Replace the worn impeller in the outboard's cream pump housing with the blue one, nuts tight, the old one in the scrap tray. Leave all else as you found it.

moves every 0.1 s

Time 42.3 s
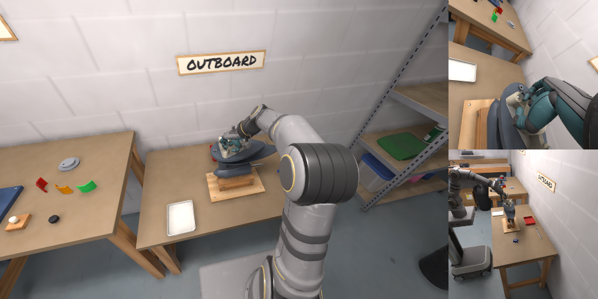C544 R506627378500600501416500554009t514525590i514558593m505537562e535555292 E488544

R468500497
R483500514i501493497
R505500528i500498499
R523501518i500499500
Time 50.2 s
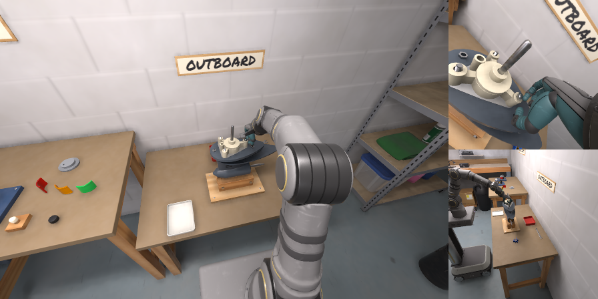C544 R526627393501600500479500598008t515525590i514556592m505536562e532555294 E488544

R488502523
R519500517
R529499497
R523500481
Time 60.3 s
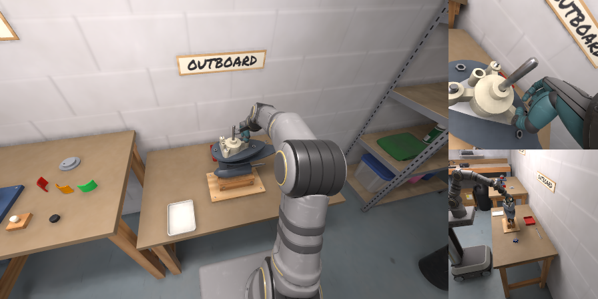C544 R523627397500600499477501597008t516525590i515554591m505536562e535557297 E488544

R529500497
R523499483
R503500487t496504499
R488499497t499501500
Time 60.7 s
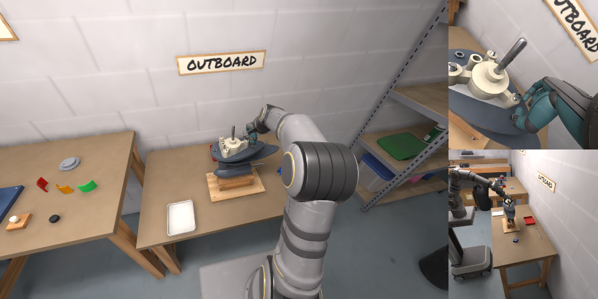C544 R528627394500600500477500597007t514525590i515554591m505536562e537555295 E488544

R486500504
hold
hold
hold
Rt500502500i500497500
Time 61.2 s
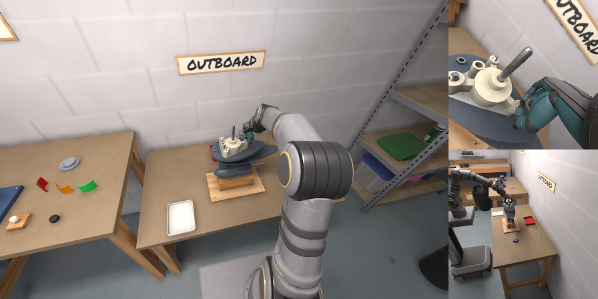C544 R525627395500600500477500597007t514525591i515554591m505536562e536556296 E488544

Rt500504500i500495500
hold
Ri500497500
Rt500498499i500499499
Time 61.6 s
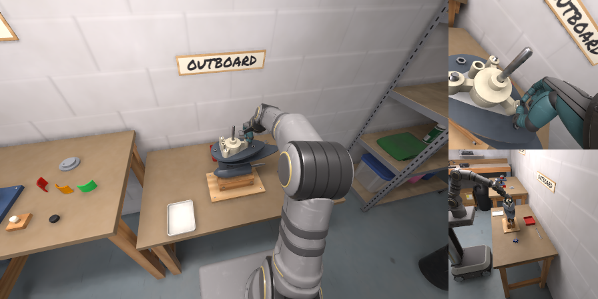C544 R525627395500600500477500597003t514528591i515551592m505536562e536556296 E488544

R500500500t500500498i500497498m500500499
Rt501502498i501495497m500500497
hold
R500499500t501503499i501495498m500500497
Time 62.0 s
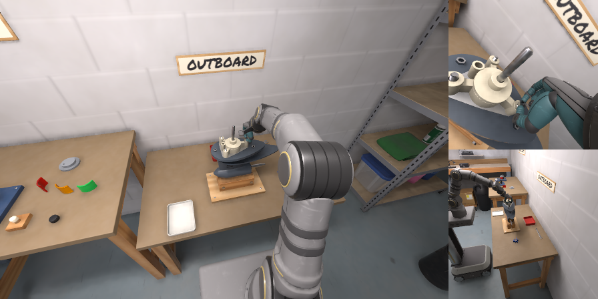C544 R525627395500600500477500597003t515528589i515550591m505537560e536556296 E488544

R500497500t500503499m500500497
R501495500
R505493501m500500497
R510493503i501495498
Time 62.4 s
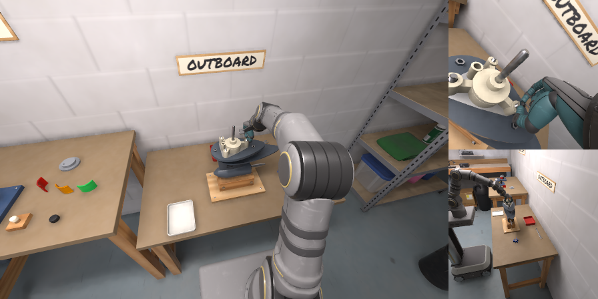C544 R526625395500600500477500597003t515528590i515550591m506537556e536556296 E488544

R521501505m500500497
R529511507t500504499
R530521507
R524528506m500501499
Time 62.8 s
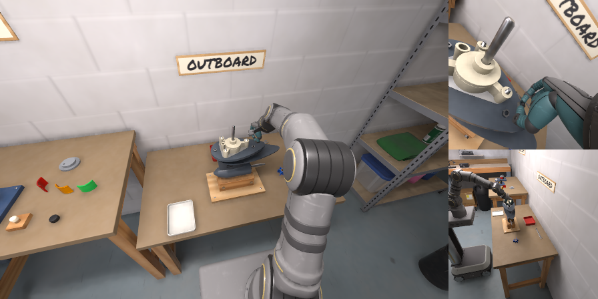C544 R535629397500600500477500597002t515528590i516549591m506537554e539557298 E488544

R515526504
R508520502
R504512501
R501507500
